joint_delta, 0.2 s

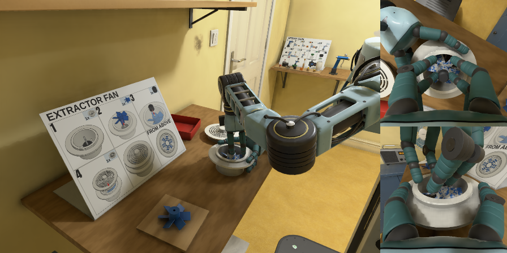R joints 8 0 -52 87 -111 18 -153, 404 223 43, 38 92 -11, 92 -39 1, 112, tips 20 -68 130, 19 71 129, -19 70 130, -19 -70 129. L joints 53 58 -57 114 -96 101 164, 392 232 81, -18 -8 -98, -40 92 0, 23, tips 18 20 131, 19 -20 131, -19 -17 130, -19 17 130. Torso joints 725. Base. Camera 162 936 520, 45 -77 -45, -85 -52 2

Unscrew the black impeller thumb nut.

R502500499493505498496500t498500500i500500500m500501500r500500500 L512491489494493521386503t500502500i500498500m500498500r500502500 B500500500
